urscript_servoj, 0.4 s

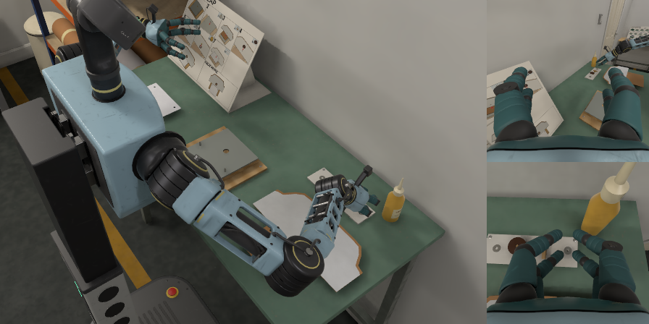R joints 38 59 -62 97 28 -41 142, 589 -302 913, 71 4 -71, 6 -100 0, 14, tips 19 -15 131, 19 15 131, -19 15 131, -19 -14 131. L joints -8 30 40 104 113 -83 24, 444 357 1140, 60 -79 -7, -80 -60 -4, 112, tips 19 66 131, 19 -66 131, -19 -66 131, -19 66 131. Torso joints 790. Base. Camera -197 -825 2004, 40 56 -73, 81 -58 0
servoj([0.6595, 1.0330, -1.0748, 1.7001, 0.4893, -0.7072, 2.4752]) # right
rq_move(224) # right
set_thumb([0.019, -0.015, 0.131]) # right
set_index([0.019, 0.015, 0.131]) # right
set_middle([-0.019, 0.015, 0.131]) # right
set_ring([-0.019, -0.014, 0.131]) # right
servoj([-0.1335, 0.5263, 0.6956, 1.8214, 1.9743, -1.4405, 0.4137]) # left
rq_move(0) # left
set_thumb([0.019, 0.066, 0.131]) # left
set_index([0.019, -0.066, 0.131]) # left
set_middle([-0.019, -0.066, 0.131]) # left
set_ring([-0.019, 0.066, 0.131]) # left
set_torso([0.790])
set_base([0.000, 0.000, 0.0000])

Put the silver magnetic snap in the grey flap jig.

servoj([0.6369, 0.9277, -1.0832, 1.5409, 0.4344, -0.6324, 2.4607]) # right
set_middle([-0.019, 0.014, 0.131]) # right
set_base([0.000, 0.000, -0.0002])
